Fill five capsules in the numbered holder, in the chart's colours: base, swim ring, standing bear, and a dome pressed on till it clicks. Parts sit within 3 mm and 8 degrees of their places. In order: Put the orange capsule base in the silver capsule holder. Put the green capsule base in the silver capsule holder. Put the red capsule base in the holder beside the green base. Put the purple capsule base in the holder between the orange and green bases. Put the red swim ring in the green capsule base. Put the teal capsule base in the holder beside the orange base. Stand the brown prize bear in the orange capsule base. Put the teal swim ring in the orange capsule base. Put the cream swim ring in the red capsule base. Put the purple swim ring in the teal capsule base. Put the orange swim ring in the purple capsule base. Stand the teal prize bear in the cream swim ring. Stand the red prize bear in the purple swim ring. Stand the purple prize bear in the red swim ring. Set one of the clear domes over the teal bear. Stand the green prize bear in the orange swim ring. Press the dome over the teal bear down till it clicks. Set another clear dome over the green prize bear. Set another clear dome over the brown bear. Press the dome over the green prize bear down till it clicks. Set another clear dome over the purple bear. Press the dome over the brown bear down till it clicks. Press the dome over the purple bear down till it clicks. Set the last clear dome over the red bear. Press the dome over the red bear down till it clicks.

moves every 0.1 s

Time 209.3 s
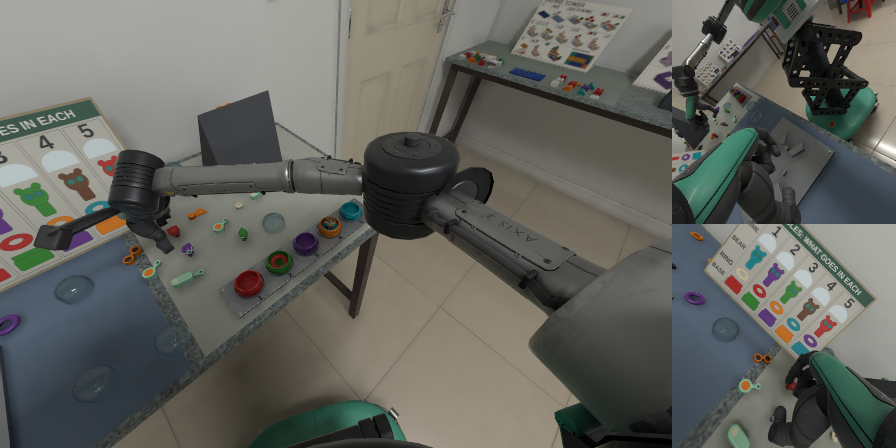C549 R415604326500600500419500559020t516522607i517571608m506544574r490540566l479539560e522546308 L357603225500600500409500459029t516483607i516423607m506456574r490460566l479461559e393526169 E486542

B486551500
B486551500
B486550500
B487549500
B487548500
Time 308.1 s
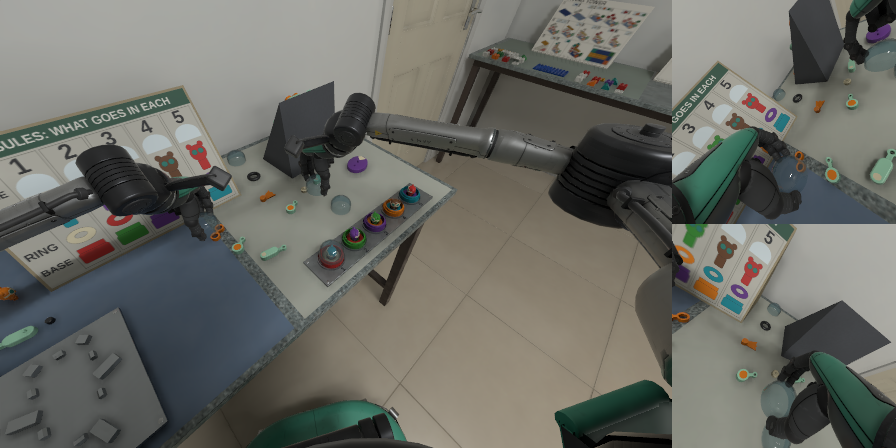C549 R490599369500600500444500583048t515513625i524576626m506576625r490541559l478541553e580544310 L437599335500600500523500403048t515485624i524422626m506423625r490458559l478459553e383552247 E486542

hold
hold
hold
hold
B501500498
R500500500500499500500 B505498488
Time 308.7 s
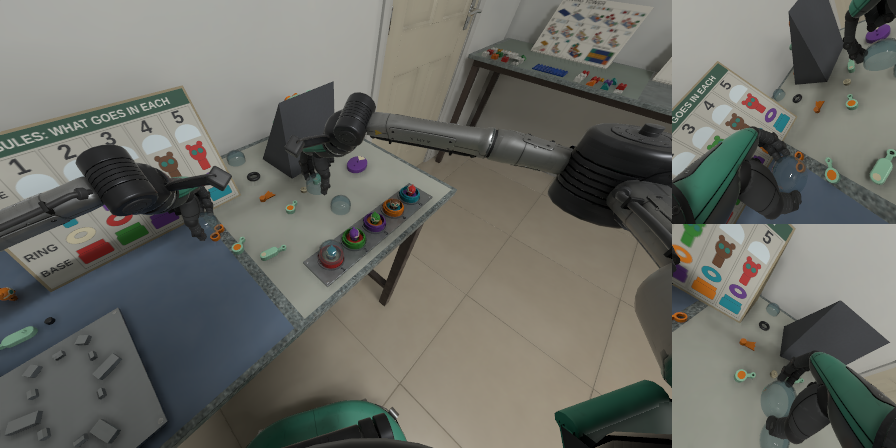C549 R490599369500600500444500583048t515513625i524576626m506576625r490541559l478541553e580544310 L437599335500600501523500403048t515485624i524422626m506423625r490458559l478459553e383552247 E486542

B512495472
B519492455
B524489442
B528487432
B530486426
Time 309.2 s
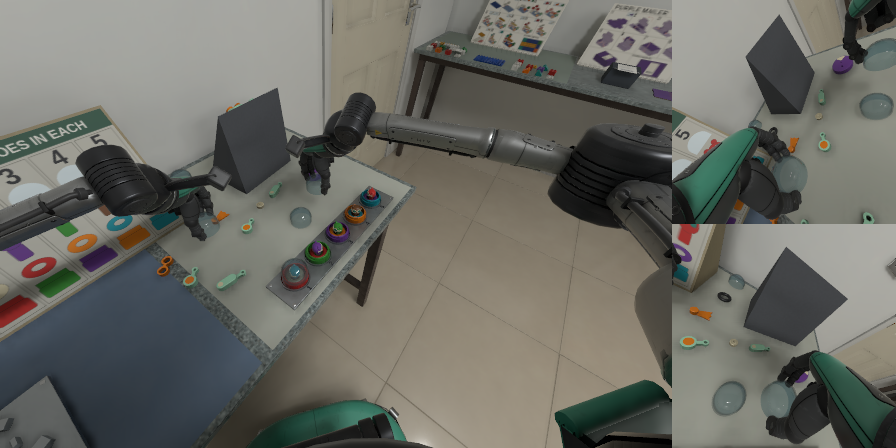C549 R491600369500600500444500583048t515513625i524576626m506576625r490541559l478541553e578544310 L437599335500600500523500403048t515485624i524422626m506423625r490458559l478459553e383552242 E486542

L501499499 B531486425
B529486429
B526488437
B521490448
B515493463
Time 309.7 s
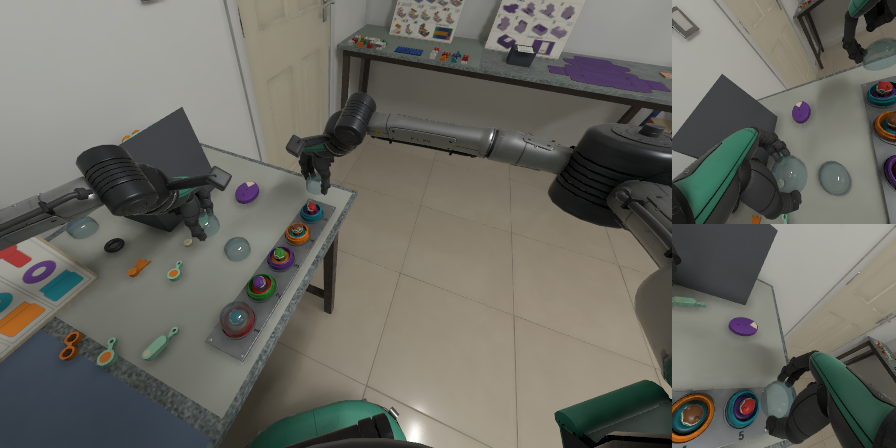C549 R490600369500600500444500583048t515513625i524576626m506576625r490541559l478541553e578544309 L437599335500600500523500403048t515485624i524422626m506423625r490458559l478459553e382552244 E486542

B508497480
hold
hold
hold
hold
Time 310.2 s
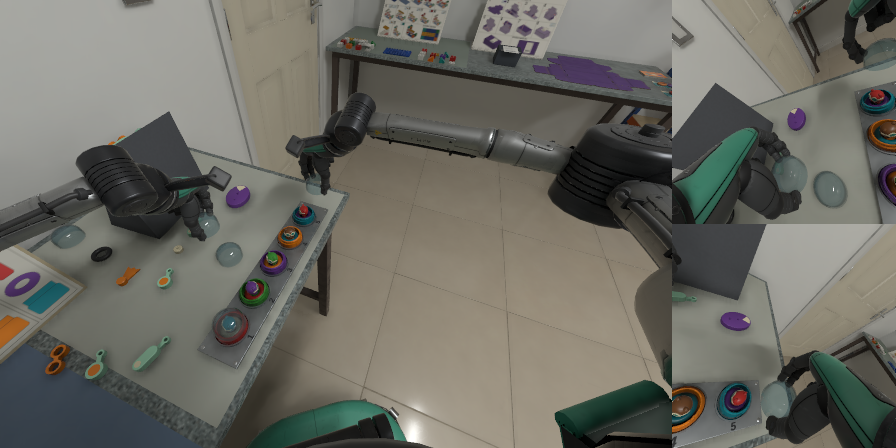C549 R490599369500600500443500582048t515513625i524576626m506576625r490541559l478541553e580544310 L437599335500600501523501403048t515485624i524422626m506423625r490458559l478459553e384552248 E486542

hold
L510500498500499500500
L522500493500498500500
L538500489500497500500
L549501487499495500500
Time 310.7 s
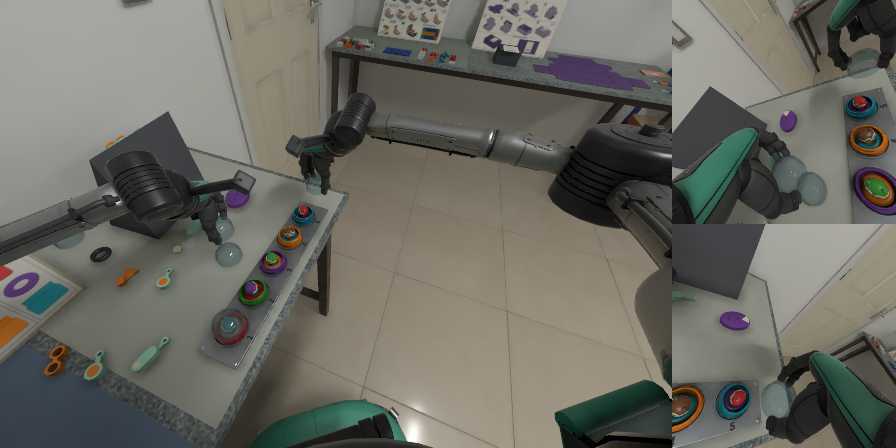C549 R490599369500600500444500583048t515513625i524576626m506576625r490541559l478541553e580544310 L448599332500600501526500403048t515485624i524422626m506423625r490458559l478459553e386554252 E486542

L555505485499495501500
L553509485500495501500e530513530
L543510488500496500500e525510523
L530508492
L515506495
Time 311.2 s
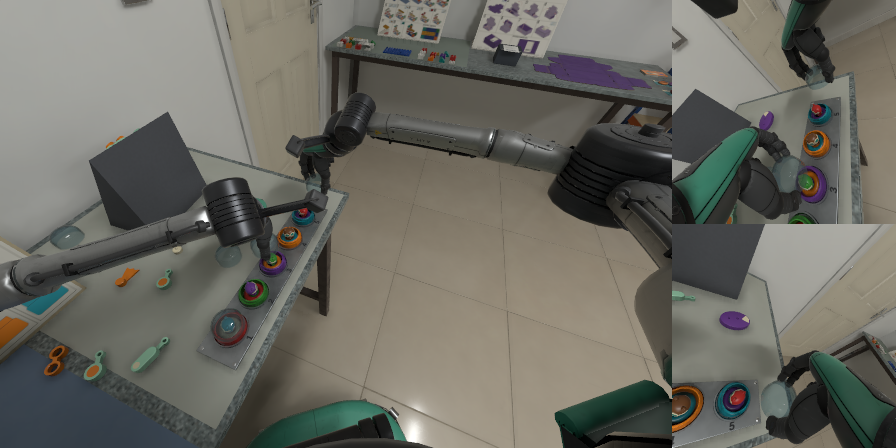C549 R490600369500600500444500583048t515513625i524576626m506576625r490541559l478541553e580544310 L469603326500600500532500405048t515485624i524422626m506423625r490458559l478459553e399560264 E486542

hold
hold
hold
hold
L503508498
L504516496
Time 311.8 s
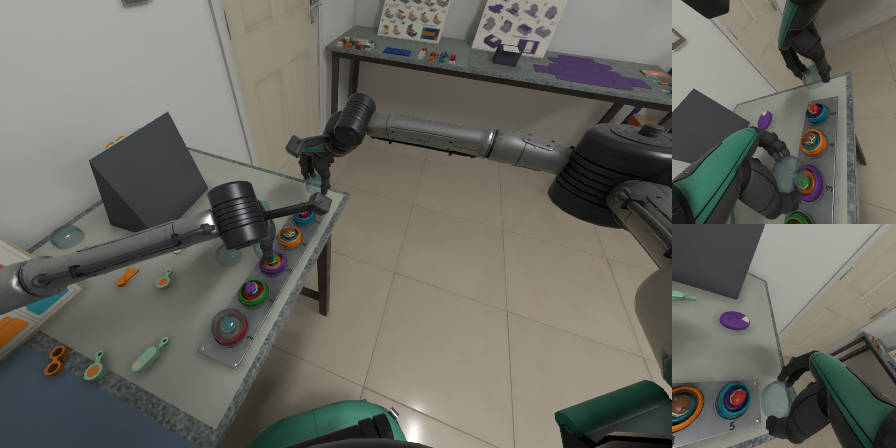C549 R490600369500600500444500583048t515513625i524576626m506576625r490541559l478541553e580544310 L470604326500600500532500405048t515485624i524422626m506423625r490458559l478459553e400561265 E486542

L504518496
L501514498
L500511499
L500509500
L500505500
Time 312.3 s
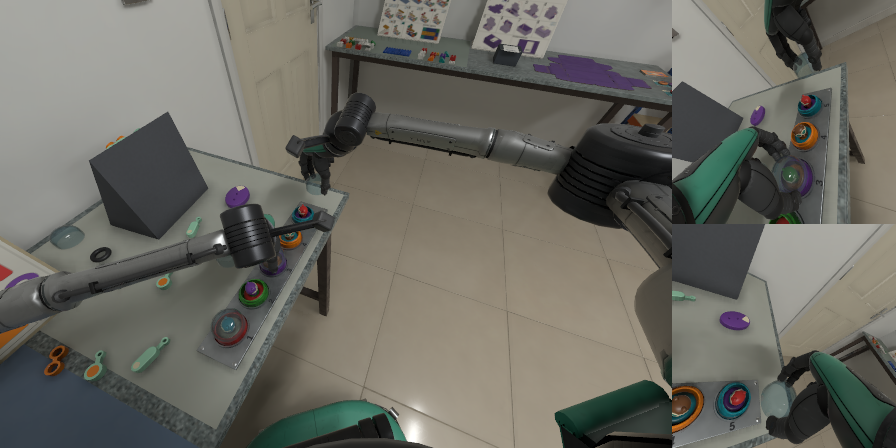C549 R490600369500600500444500583048t515513625i524576626m506576625r490541559l478541553e580544310 L471611325500600500532500405048t515485624i524422626m506423625r490458559l478459553e401564263 E486542

hold
hold
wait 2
Rt501507500m500497499r500501499
L500499499
hold
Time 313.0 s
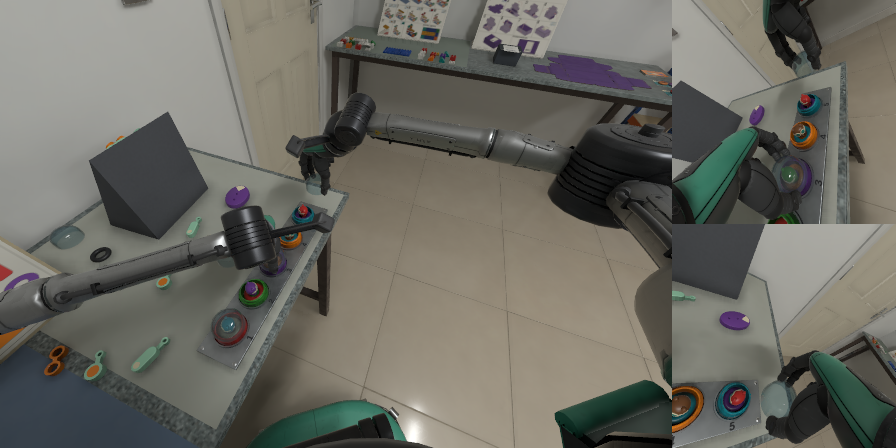C549 R490600369500600500444500583048t515513625i524576625m506576625r490542558l478541553e580544310 L471612325500600500532500405048t515485624i524422626m506423625r490458559l478459553e401564263 E486542

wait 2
Lt500496500i500501500m500502500
Lt500499500i500501500m500501500
Lt500501500i500499500m500499500
Lt500502500i500498500m500498500
Lt500502500i500497500m500497500
Lt500503500i500497500m500497500
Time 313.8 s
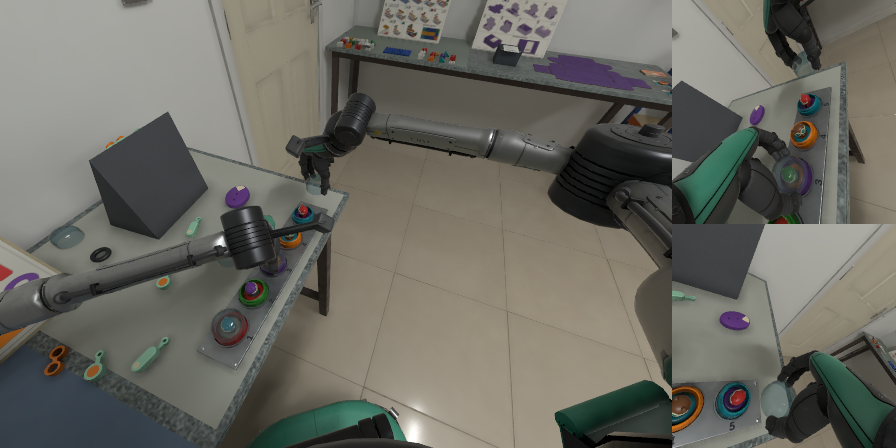C549 R490600369500600500444500583048t515513625i524576625m506576625r490542558l478541553e580544310 L471612325500600500532500405053t515488625i524420626m506420625r490458559l478459553e401564263 E486542

Lt500502500i500497500m500497500r500500501l500500501
Lr500500502
L500495499r500500504l500500502
L500485499l501502503
L498479504r500500503l501502503
L496480511r500500502l500501504e500489506
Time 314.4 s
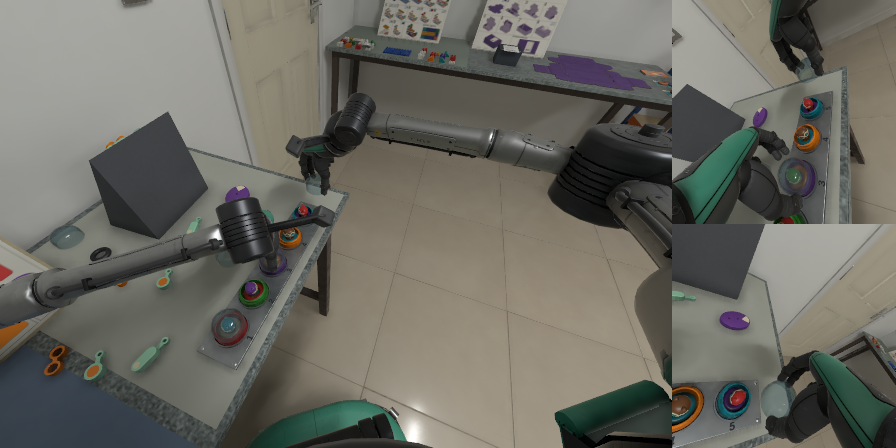C549 R490600369500600500444500583048t515513625i524576625m506576625r490542558l478541553e580544310 L470607325500600500532500405057t515489625i524418626m506418625r490459563l479461556e400563264 E486542

L494487517t500499500r500500502l500500503e500490506
L493493520r500500502e501493505
L494500517
L496504511r500501501
L498508504r500501501
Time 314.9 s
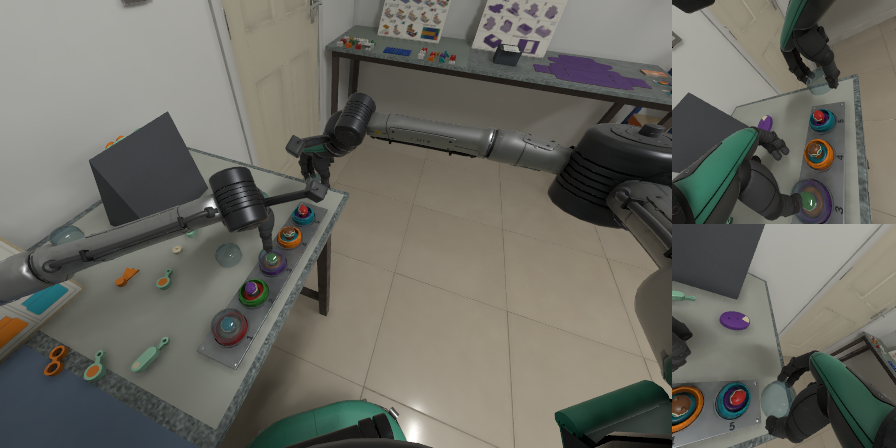C549 R490600369500600500444500583048t515513625i524576625m506576625r490542558l478541553e580544310 L468604333500600500532500405056t515489625i524418626m506418625r490459565l478461559e401560266 E486542

L499511500
L500514499
L499519499
L499520499
Lt502498501
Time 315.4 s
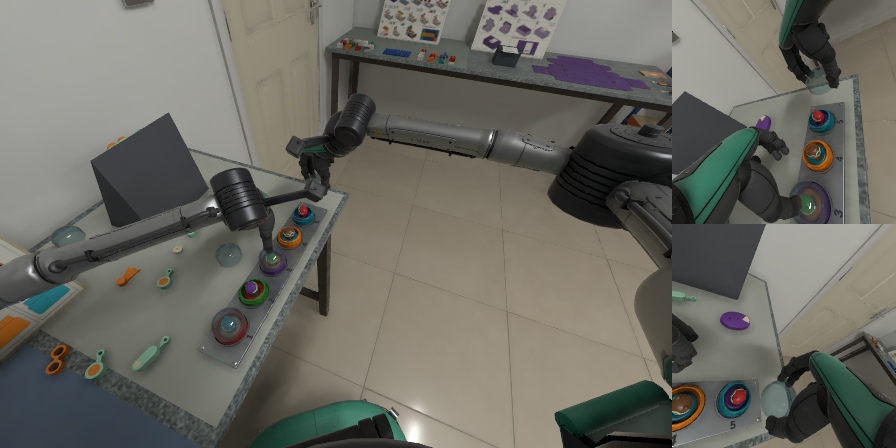C549 R490599370500600500444500583048t515513625i524576625m506576625r490542558l478541553e580544311 L468606335501600499532499405057t513490624i524418626m506418625r490460566l478461559e401561267 E486542

L498517498t503498501
L498511498t504498501
L498506498t504498501
L499502498t504498501
L499499499
